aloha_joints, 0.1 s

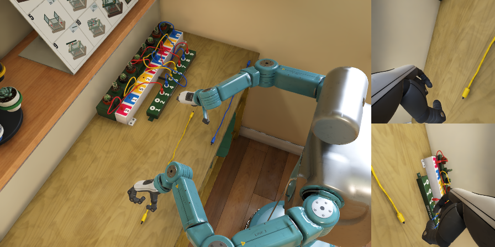R joints 87 17 -77 83 27 -98 41, 641 -155 909, 4 -54 -84, 100 8 0, 11, tips 17 28 106, 18 66 107, 6 44 75. L joints 98 50 -92 99 39 -83 42, 615 350 909, 1 55 -84, -100 3 0, 21, tips 16 -22 107, 17 -73 108, 6 -43 74. Torso joints 224. Base. Camera 294 700 2035, 23 -53 -81, -92 -40 0
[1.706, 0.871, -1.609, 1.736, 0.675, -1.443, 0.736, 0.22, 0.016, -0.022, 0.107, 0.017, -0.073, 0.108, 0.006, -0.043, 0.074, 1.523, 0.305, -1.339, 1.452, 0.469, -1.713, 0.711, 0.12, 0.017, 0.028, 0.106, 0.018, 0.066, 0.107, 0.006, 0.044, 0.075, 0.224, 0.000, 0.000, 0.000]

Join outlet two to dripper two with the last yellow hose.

[1.614, 0.838, -1.629, 1.688, 0.597, -1.417, 0.823, 0.16, 0.017, -0.029, 0.104, 0.018, -0.066, 0.105, 0.006, -0.043, 0.071, 1.444, 0.306, -1.368, 1.423, 0.407, -1.654, 0.757, 0.12, 0.017, 0.029, 0.106, 0.018, 0.066, 0.107, 0.006, 0.044, 0.074, 0.224, 0.000, 0.000, 0.000]
